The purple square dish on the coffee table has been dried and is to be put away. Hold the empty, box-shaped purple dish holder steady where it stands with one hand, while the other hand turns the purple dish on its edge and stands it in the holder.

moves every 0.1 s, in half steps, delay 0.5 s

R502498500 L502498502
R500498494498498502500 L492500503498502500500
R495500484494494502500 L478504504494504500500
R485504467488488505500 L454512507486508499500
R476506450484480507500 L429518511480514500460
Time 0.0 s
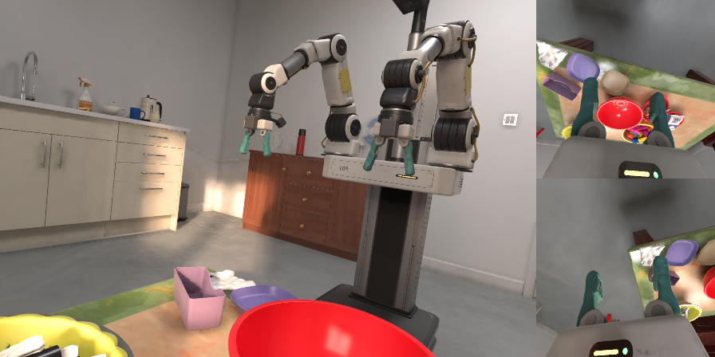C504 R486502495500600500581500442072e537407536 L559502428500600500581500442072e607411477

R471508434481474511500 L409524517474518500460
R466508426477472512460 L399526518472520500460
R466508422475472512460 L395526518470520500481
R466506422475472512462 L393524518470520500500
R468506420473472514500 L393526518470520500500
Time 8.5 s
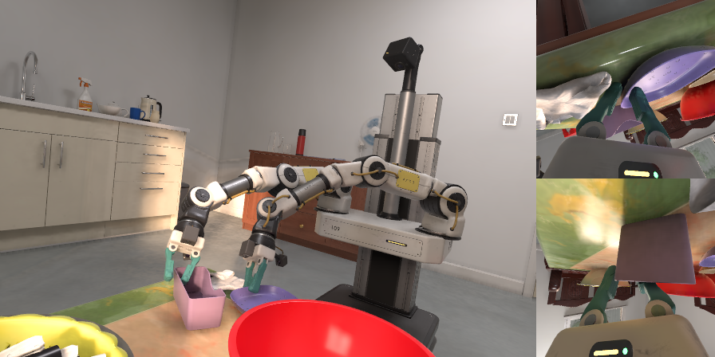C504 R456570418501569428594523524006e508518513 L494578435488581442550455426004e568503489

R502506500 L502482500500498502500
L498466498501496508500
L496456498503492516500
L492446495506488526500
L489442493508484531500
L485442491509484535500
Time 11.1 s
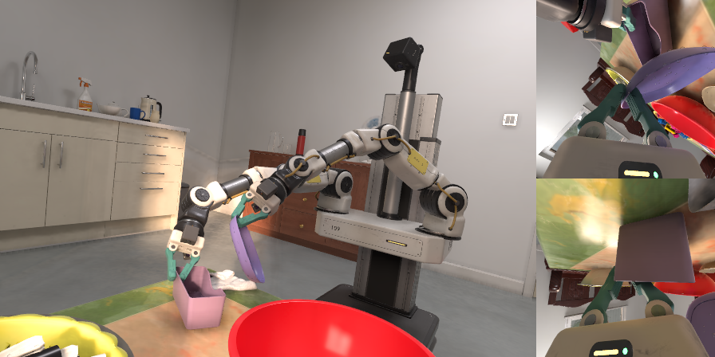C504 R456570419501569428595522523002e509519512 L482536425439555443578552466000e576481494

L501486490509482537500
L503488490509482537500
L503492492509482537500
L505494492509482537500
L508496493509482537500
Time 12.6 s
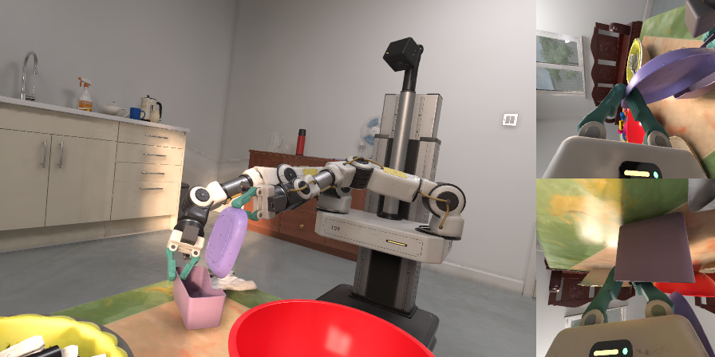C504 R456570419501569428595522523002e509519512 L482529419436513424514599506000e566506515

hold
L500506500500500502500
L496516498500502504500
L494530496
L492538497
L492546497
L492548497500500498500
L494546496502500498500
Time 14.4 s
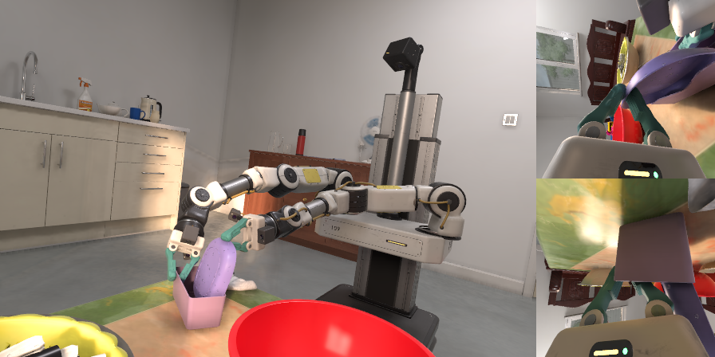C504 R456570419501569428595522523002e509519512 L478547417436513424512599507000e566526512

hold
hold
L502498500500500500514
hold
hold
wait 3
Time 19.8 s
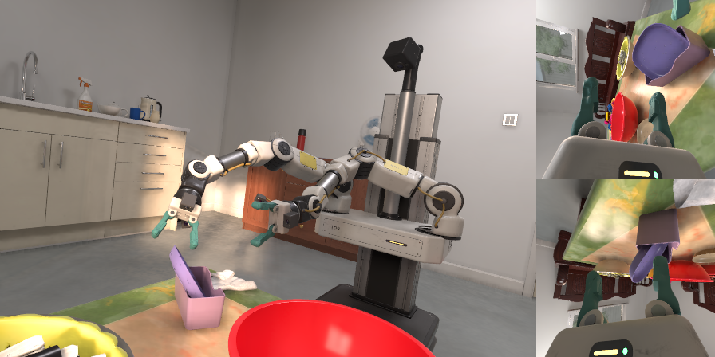C504 R450554433499569428594526523071e502499526 L492540433436516425507599515072e571498526

R514482479503504512500 L490516477534500526500
R514482477503504512500 L490514477536500525500
R514486477505504512500 L492514477534502524500
R514486475505504512500 L492514475534502524460
R514488475505504512500 L492516475534502524460
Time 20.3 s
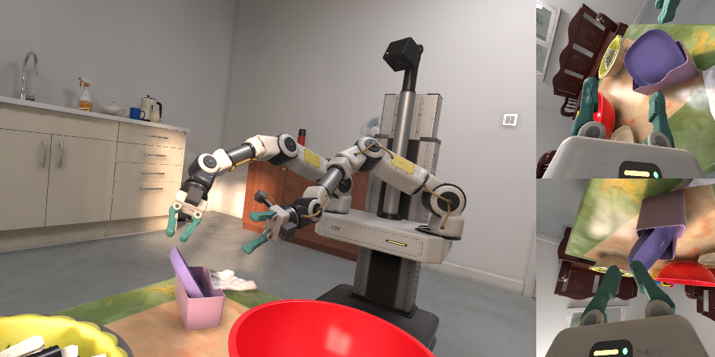C504 R452550428491571430592533521014e506494523 L489544427432523430488591541072e571490512

R514490477503504514500 L492516477534500524500
R514492477503504512500 L492516477534500524500
R511494483503502510500 L492516477534502524500
R507496487 L492516477534502524500e520516424
R506496494500500504500 L492516477534502524500e526520420
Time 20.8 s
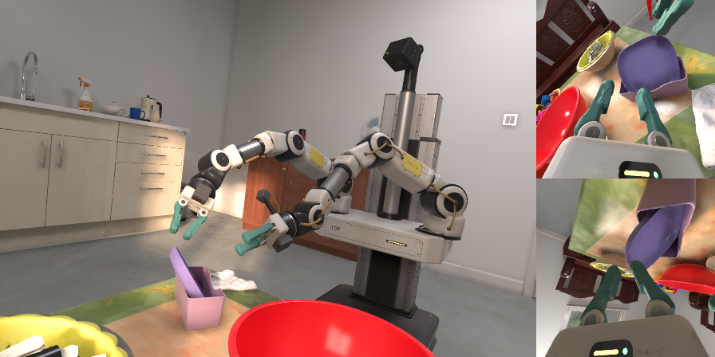C504 R455547422482572433589540520014e510491518 L487548421427527437472572564032e572487496

L492516477534500526500e530526422
L492516477534500526500e530534424
L492514477534502524500e533540425
L492514477532502524500e531546433
L494514478530502522500e530550440
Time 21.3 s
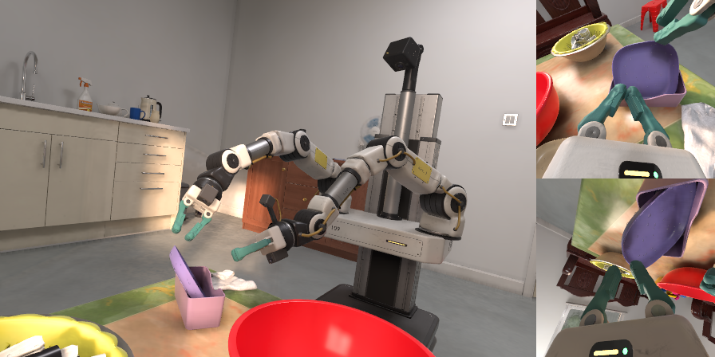C504 R457546418476572435586547519014e515491514 L484552415421529446461544581000e576489481

L495512484523500516500e525544454
L499508488517500511500
L500504496
L502502500504502504500
hold
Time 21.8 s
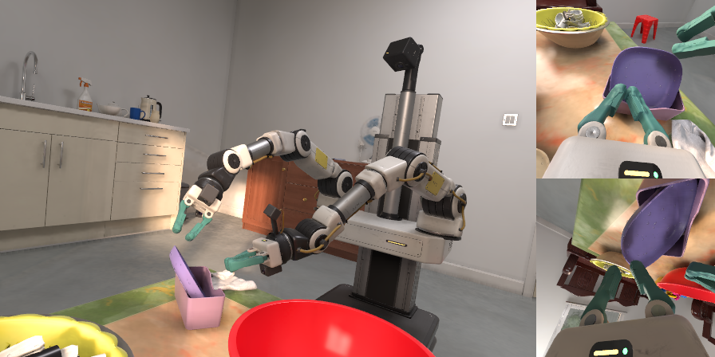C504 R457545417475571435586547519014e515490514 L482556409416527453455512588000e583496464

hold
hold
hold
hold
hold
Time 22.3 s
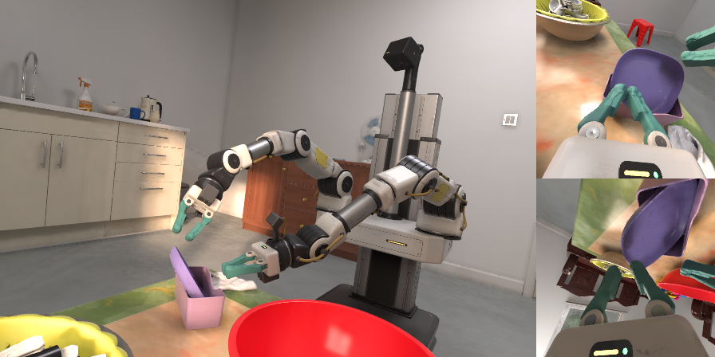C504 R457545417475571435586547519014e515490514 L481557407414525456455500589000e586502457

R500498502 L500498502
hold
L500498502
L500498502
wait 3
R498506500 L500504500
R496514496500502500500 L496512498
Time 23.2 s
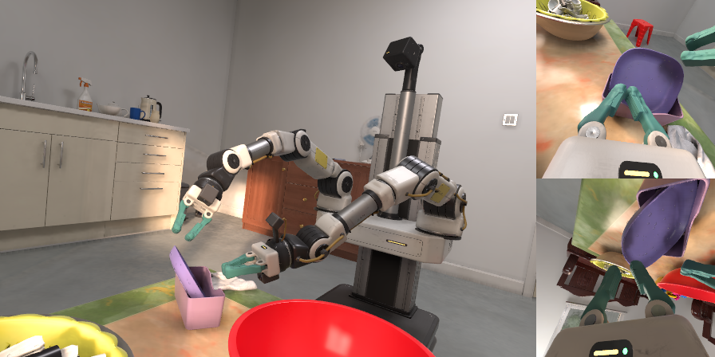C504 R457546418475571435586547519014e515490514 L481558407414525456455500589000e587503457

R492522495 L494520496e498534494
R491526493 L494522496e500536494
R489524493 L498520496e501534492
R491520493 L498514498e500528494
R494516496 L500510500e504522494
R496512498 L502508502e502516496
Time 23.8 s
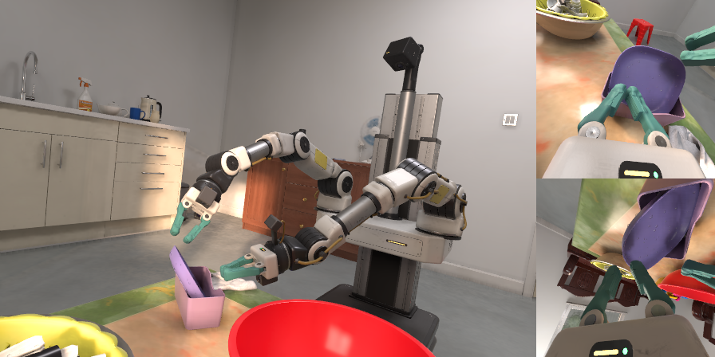C504 R456547417475572435586547518014e514492513 L480559407414525456455500589000e586504457

R498506498 Le504508498
hold
hold
R500496502500500500486
hold
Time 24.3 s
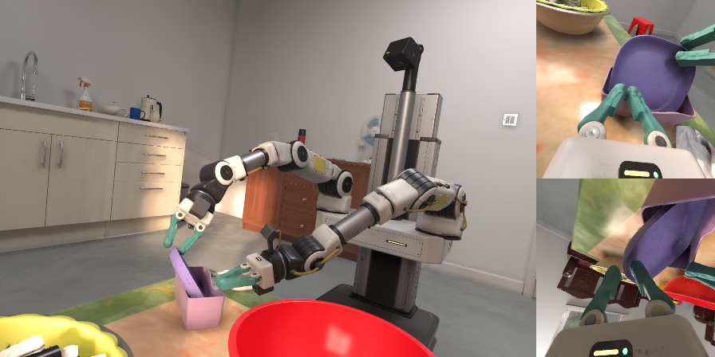C504 R454553415475572435586547518014e513499511 L479564406414525456455500589000e586511455

hold
hold
hold
hold
L502502502
hold
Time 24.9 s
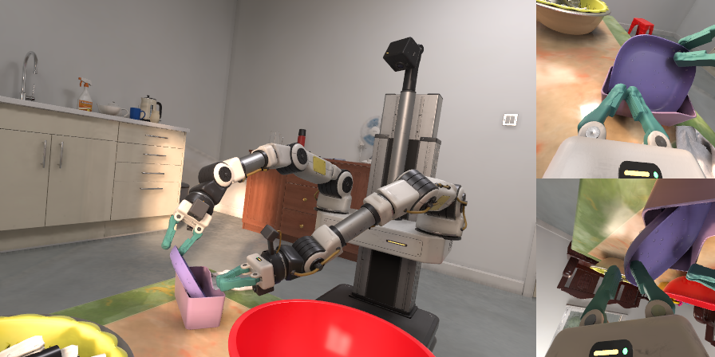C504 R453554415475572435586547518011e513501510 L479564406414525456455500589000e587511455

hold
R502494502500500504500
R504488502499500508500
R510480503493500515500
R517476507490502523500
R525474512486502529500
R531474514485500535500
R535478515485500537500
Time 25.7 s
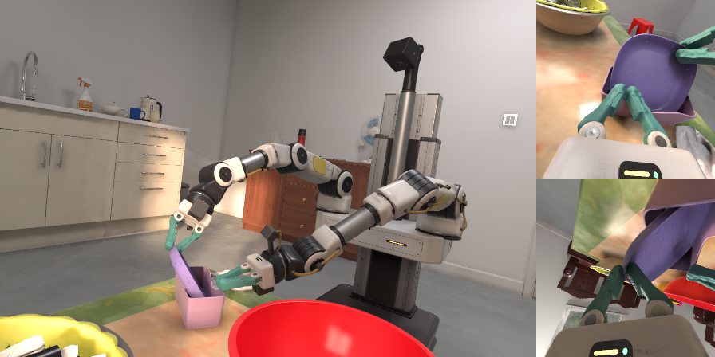C504 R453553415474571435586548518001e513501510 L479564406414525456455500589000e587511455

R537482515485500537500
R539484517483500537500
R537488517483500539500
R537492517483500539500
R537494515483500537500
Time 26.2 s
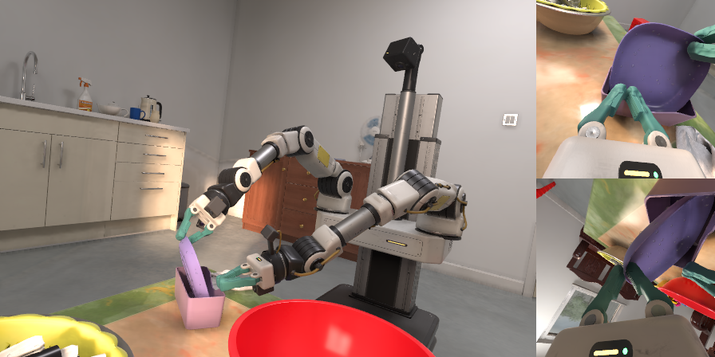C504 R458548417459557429573567512002e517487514 L479564406414525456455500589000e587511455

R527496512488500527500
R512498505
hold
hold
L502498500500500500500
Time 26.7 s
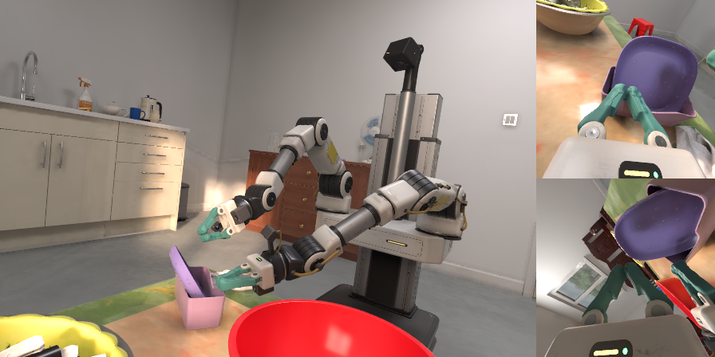C504 R467545421445532422548588502000e527478513 L479564406414525456455500589000e587511455

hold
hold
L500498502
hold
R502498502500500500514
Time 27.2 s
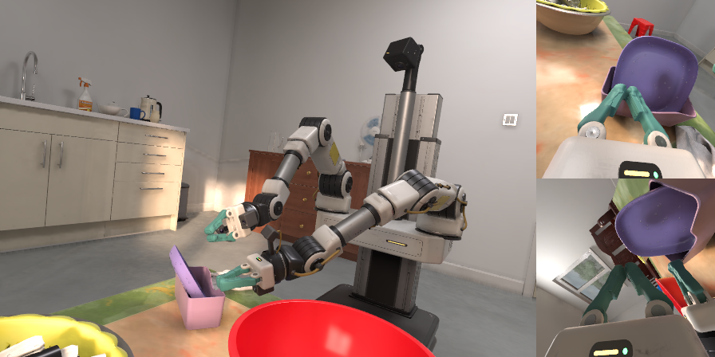C504 R470545422443524421540592499000e529478511 L479564406414525456455500589000e587511455

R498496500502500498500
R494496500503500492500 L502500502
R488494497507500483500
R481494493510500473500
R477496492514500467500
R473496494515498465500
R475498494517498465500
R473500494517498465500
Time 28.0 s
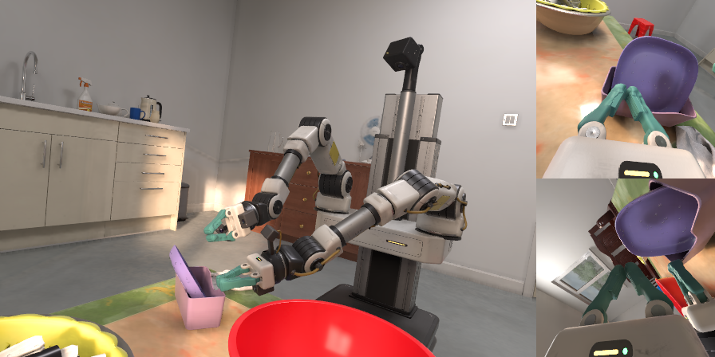C504 R469545422443526422542591500000e529478511 L479564406414525456455500589000e587511455

R475504492515500465500
R473506494515500465500
R477508494516500467500
R477510494514498469500
R481514493510498477500
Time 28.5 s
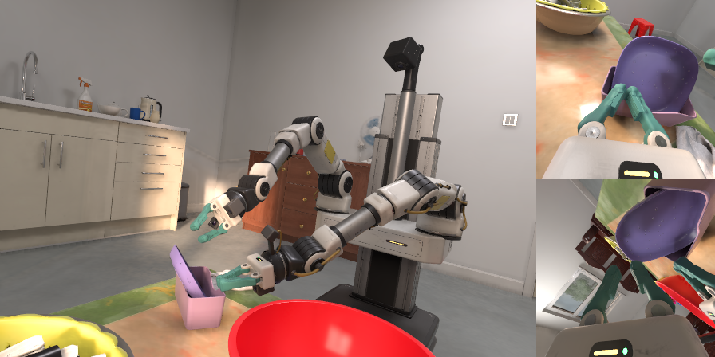C504 R463545420453547425564577509014e523478515 L479564406414525456455500589000e587511455

R484520495505500486500
R487522493504500494500
R489522493
R492518495500500500500
R494514496
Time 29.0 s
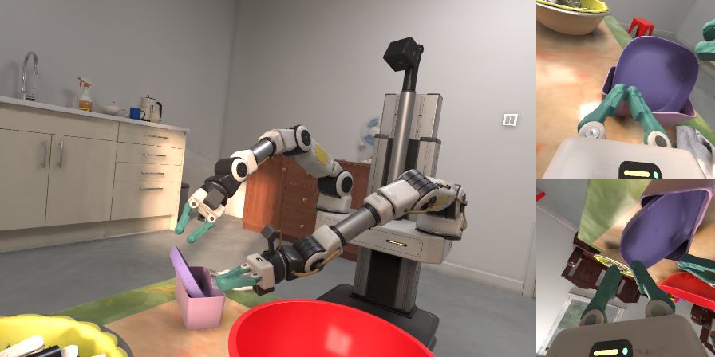C504 R457547418470567433582554517014e514488516 L479564406414525456455500589000e587511455

R498508496
hold
hold
R502496502500500500486
hold
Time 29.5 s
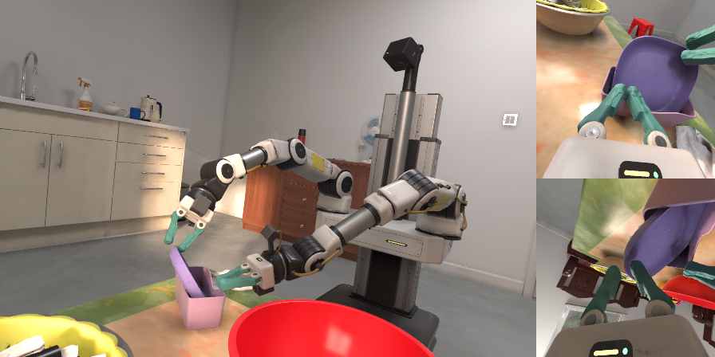C504 R454552417475572435586547519014e512498513 L479564406414525456455500589000e587511455

hold
hold
hold
hold
hold
hold
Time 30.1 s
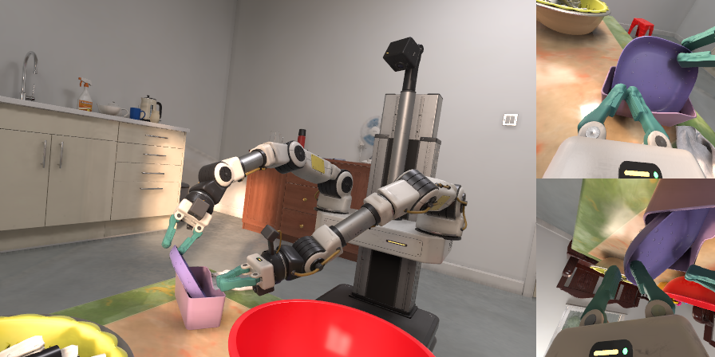C504 R453553416475571435586547519014e512500512 L479564406414525456455500589000e587511455

R502494500498500502500
R504492498498500504500
R506486496497500508500
R510484497495500514500
R516478503490500523500
R525476510488500527500
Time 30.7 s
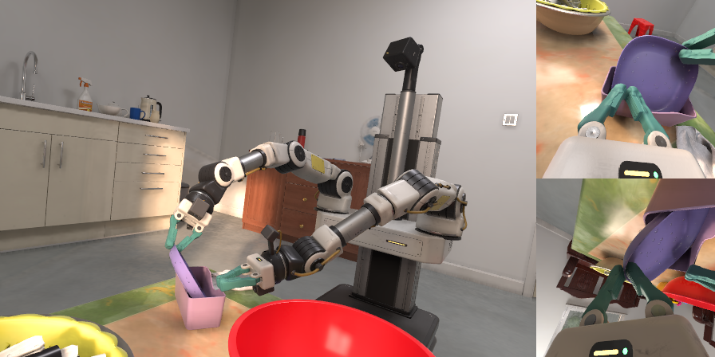C504 R453553416475571435586547519000e512500512 L479564406414525456455500589000e587511455

R531476514486500531500
R533478514484500533500
R535482515485500535500
R535484515485500535500
R533486516485502535500
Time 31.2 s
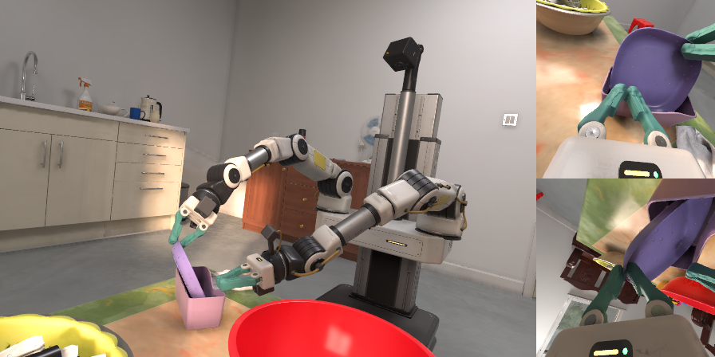C504 R455550416467565431580558516000e513494513 L479564406414525456455500589000e587511455

R533490516484502533500
R533494516485500535500
R535496515485500535500
R535498515483500535500
R533500514484500533500
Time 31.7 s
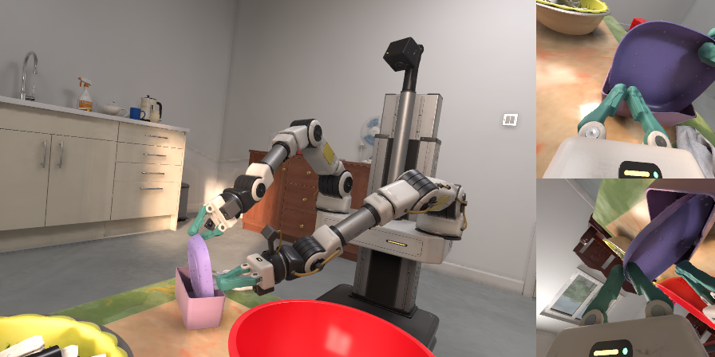C504 R463546419452544424560579508000e523480514 L479564406414525456455500589000e587511455

R529504512486500527500
R521504508490502521500
R512502505493500513500
hold
hold
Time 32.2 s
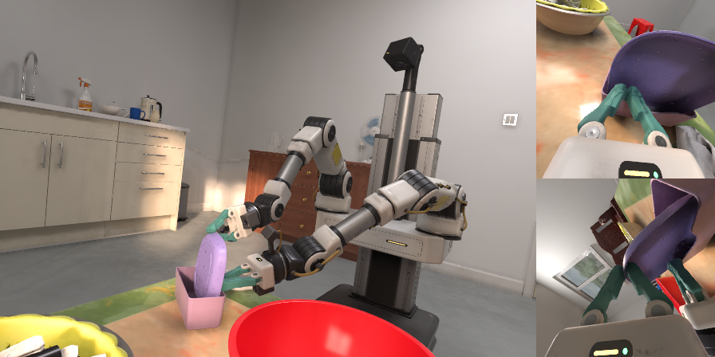C504 R471545423443519420536593497000e532478509 L479564406414525456455500589000e587511455

hold
hold
hold
hold
R504500502498502502500
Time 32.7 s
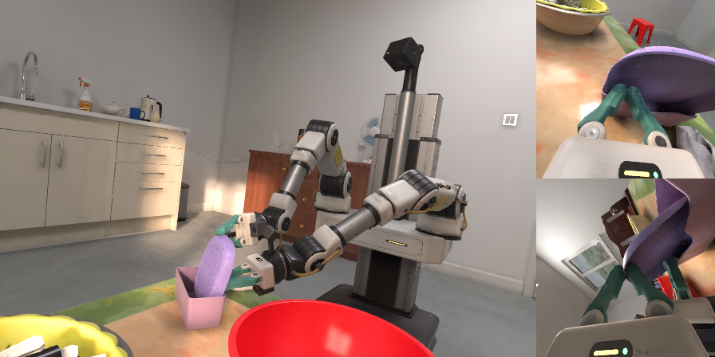C504 R475546424441507420523597491000e534480506 L479564406414525456455500589000e587511455

R506504504496502506500e494510496
R508508503496500506500
R506508504496500506500
R504508504496500504500
R504506504498500504500
R502502502
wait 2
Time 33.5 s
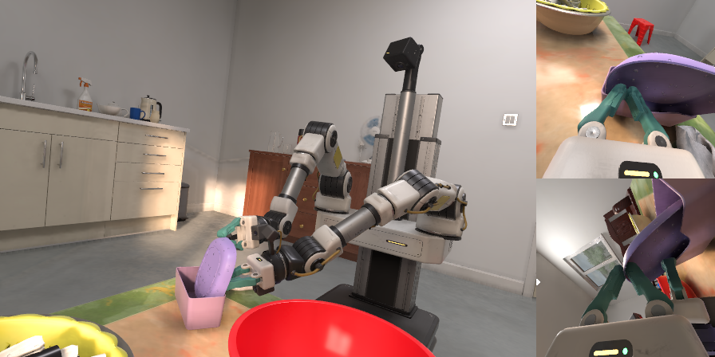C504 R476547425440504420520597489000e533482506 L479564406414525456455500589000e587511455

R500500500500500500514
hold
hold
hold
hold
hold
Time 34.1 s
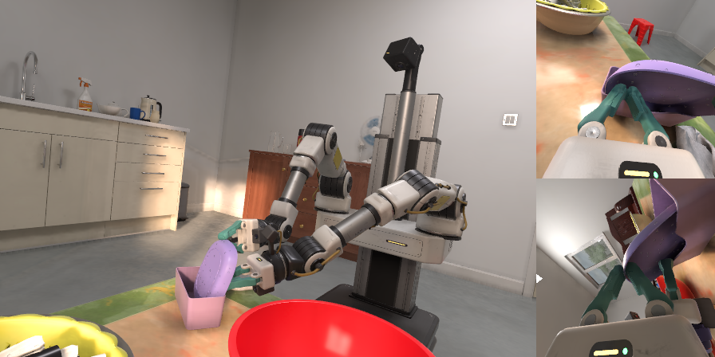C504 R476548425440502420518598488000e533483505 L479564406414525456455500589000e587511455

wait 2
R504498506
R511498511
R520500521
R524498526500500500540
R531492538500500500540 L500498502e504508496
R536484545500500500540 L500494502e510506493
R538478553500500500540 Le508504495
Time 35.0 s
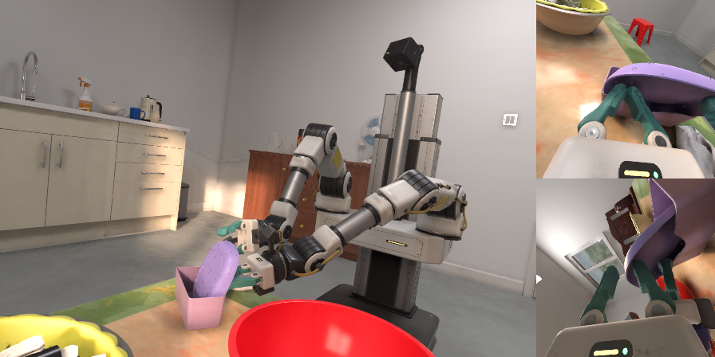C504 R476548425440502420518598488020e533483505 L479564406414525456455500589000e587511455

R536474555498500500528 L504492500
R530476548 L508490505e512492493
R522482532 L519488509e521486484
R513490517 L537486517e534472475
L554480522
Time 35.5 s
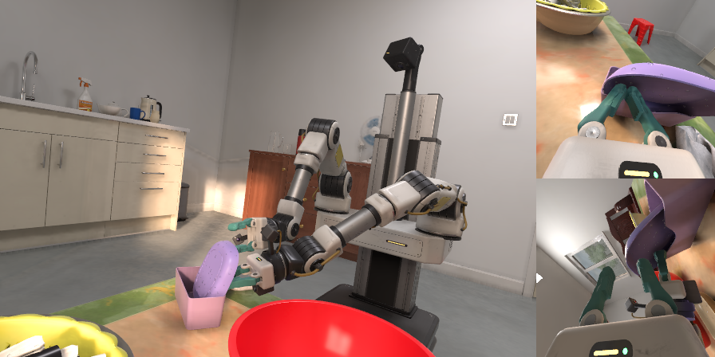C504 R482547433440502420519598489044e535478507 L479564406414525456455500589000e587512454

L570472523
L578470520500500500540
L571474517500500500540
L553480512500500500540
R500498502 L529490506500500500540
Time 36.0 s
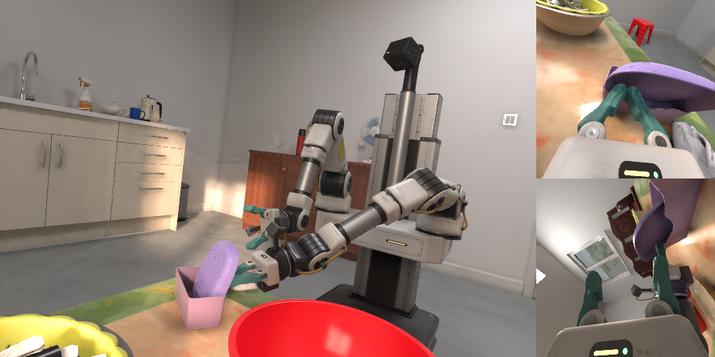C504 R489543442440502420519598488072e538471512 L482562408414525456455500589000e592509451

L510496501500500500540
L502498500500500500540
L500498500500500500532
hold
hold
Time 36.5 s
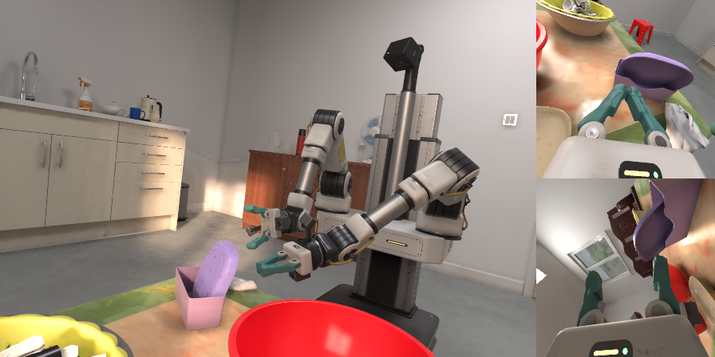C504 R489543442440501420518598488072e538471512 L498556412414525456455500589000e604495447

hold
hold
hold
hold
hold
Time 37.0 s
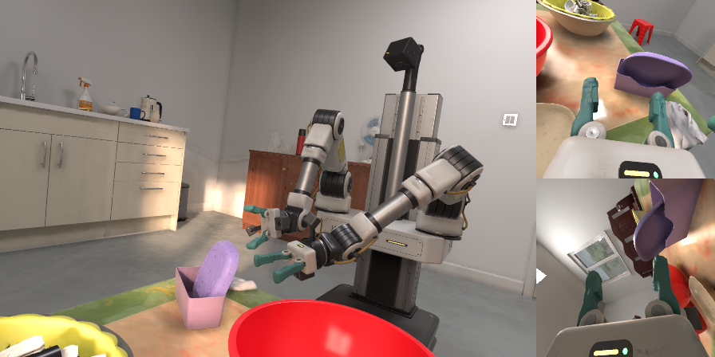C504 R489543442440501420519598488072e538471512 L500556412414525456454500589072e605494447

hold
hold
hold
hold
hold
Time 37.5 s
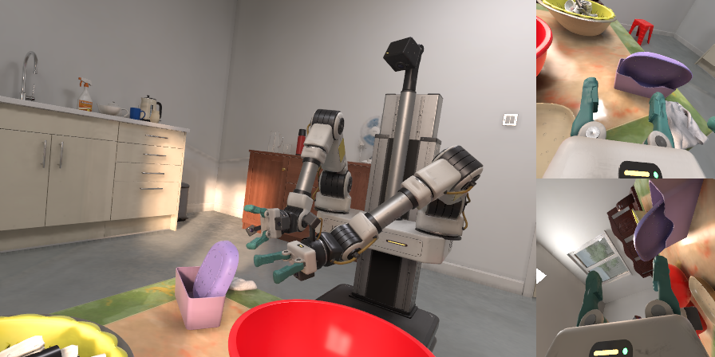C504 R489543442440501420519598488072e538471512 L500556412414525456454500589072e605494447

hold
hold
hold
hold
hold
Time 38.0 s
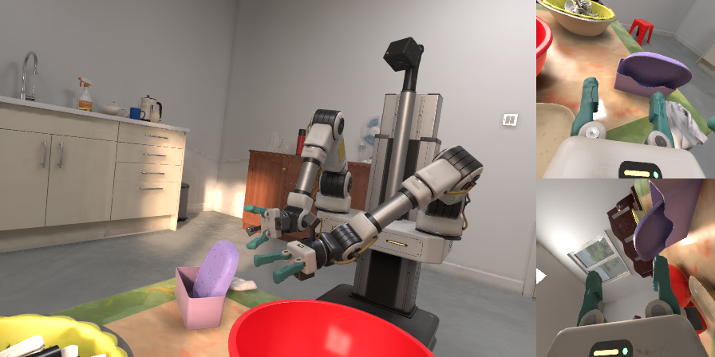C504 R489543442440501420519598488072e538471512 L500556412414525456454500589072e605494447

done
